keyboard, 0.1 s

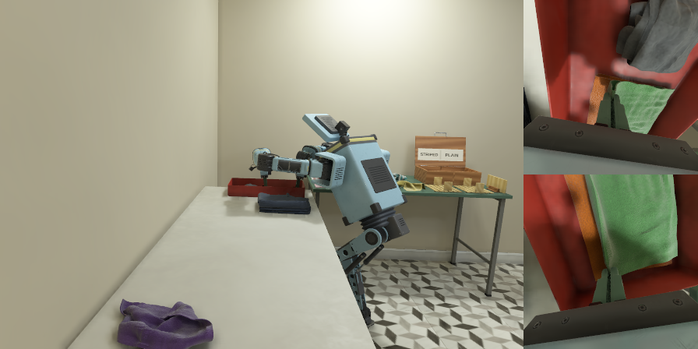R 249 536 2430, -13 98 14, 3 -13 99, 3. L 41 536 2436, 13 98 11, 3 -12 99, 3. Base. Camera 597, 0 19 98, 100 -3 0

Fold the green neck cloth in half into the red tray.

R> f5 s6 x2 L> f5 s6 x3
